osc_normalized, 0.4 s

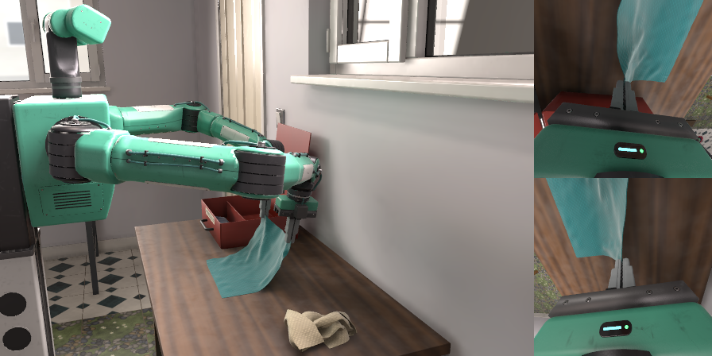R 605 -152 141, -16 10 -98, 99 0 -16, 2. L 607 78 144, -16 -10 -98, -99 0 16, 2. Base. Camera 130 -1332 618, 32 92 -23, 94 -33 -2

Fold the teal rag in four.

[0.165, 0.002, -0.163, -0.018, 0.021, 0.000, 0.99, 0.158, 0.001, -0.169, 0.005, 0.022, -0.002, 0.99, 0.000, 0.000, 0.000]
